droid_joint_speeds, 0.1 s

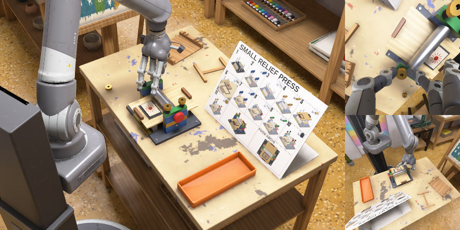R joints -26 25 -30 111 1 55 143, 556 10 147, 0 -1 -100, -98 -18 0, 19, tips 0 -24 175, 30 106 172, 0 19 177, -30 95 176. Torso joints 779. Base. Camera -529 -835 1305, 57 41 -71, 58 -81 0

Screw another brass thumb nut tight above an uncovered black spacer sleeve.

[-0.10, 0.03, -0.11, -0.02, 0.05, 0.02, 0.39, 0.97, 0.000, 0.000, 0.000, 0.000, 0.000, 0.000, 0.000, 0.000, 0.000, 0.000, 0.000, 0.000, 0.000, 0.000, 0.000, 0.00]
